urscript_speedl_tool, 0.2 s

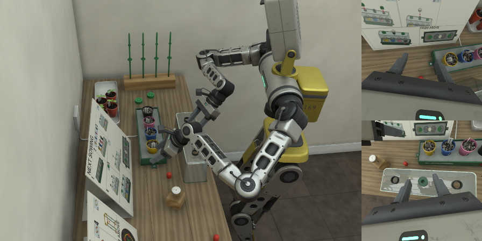R 113 1051 1190, -57 78 -26, -41 0 91, 55. L -40 1074 1032, -63 77 14, 21 0 98, 68. Base. Camera 1231, 4 65 76, 100 -5 0

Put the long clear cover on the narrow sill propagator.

speedl(in_tool([-0.049, -0.003, 0.082, 0.00, 0.00, 0.00]), a=5) # right
rq_move(128) # right
speedl(in_tool([0.000, 0.000, 0.000, 0.00, 0.00, 0.00]), a=5) # left
rq_move(97) # left
set_base([0.000, 0.000, 0.00])
